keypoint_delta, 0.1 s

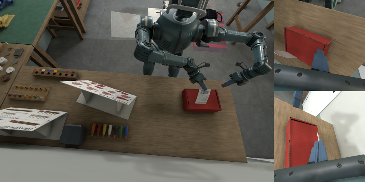R 456 720 314, 64 50 -59, -2 -75 -66, 0. L 618 755 352, -41 91 -10, 91 40 -3, 0. Base. Camera 906, 2 93 37, 100 -2 0

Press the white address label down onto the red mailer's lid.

R499500500501497496501504502 L500500500 B501512500
